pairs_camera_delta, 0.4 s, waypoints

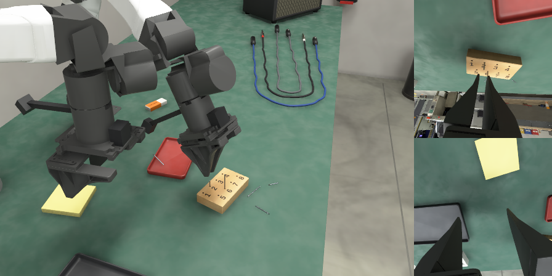R -206 64 623, 0 84 54, 26 -52 81, 75. L 0 60 726, 39 88 27, 60 -47 65, 13. Camera 523, 1 -82 -57

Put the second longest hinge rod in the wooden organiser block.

R: position x=+0 y=+0 z=+0 | L: position x=+29 y=-20 z=-19 rotation rx=+8.1 ry=+19.8 rz=+16.2
